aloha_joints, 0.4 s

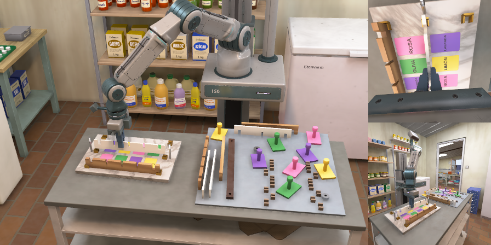R joints 26 56 -21 79 23 50 39, 538 -382 66, 0 1 -100, -100 4 0, 5. Torso joints 422. Base. Camera 1835 69 1009, -83 -14 -54, -14 99 -3
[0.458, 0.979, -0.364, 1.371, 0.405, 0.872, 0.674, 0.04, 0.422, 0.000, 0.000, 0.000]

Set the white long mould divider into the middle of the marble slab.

[0.459, 0.989, -0.360, 1.372, 0.408, 0.861, 0.673, 0.00, 0.422, 0.000, 0.000, 0.000]
